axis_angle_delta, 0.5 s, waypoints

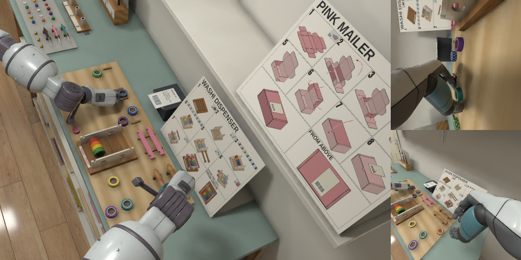R 755 -346 294, -12 29 -95, 92 40 0, 26, tips 21 35 153, 30 81 155, 6 81 155. L 807 286 29, 32 70 -64, -91 41 -1, 29, tips 22 -24 154, 22 -92 155, 9 -54 93. Base. Camera 403 -839 1388, 39 48 -79, 88 -45 16

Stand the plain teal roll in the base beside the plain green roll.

right position: 0.0 0.0 0.0; rotation: -0.34 -0.39 0.86 0.2; gripper: 2.6; thumb: 0.0 0.0 0.0; index: 0.0 0.0 0.0; middle: 0.0 0.0 0.0
left position: 0.0 -0.1 -0.2; rotation: -0.74 -0.07 -0.67 0.1; gripper: 2.1; thumb: 0.0 -0.6 0.0; index: 0.0 0.5 0.0; middle: 0.0 0.0 0.0
base: 0.0 0.0 0.0
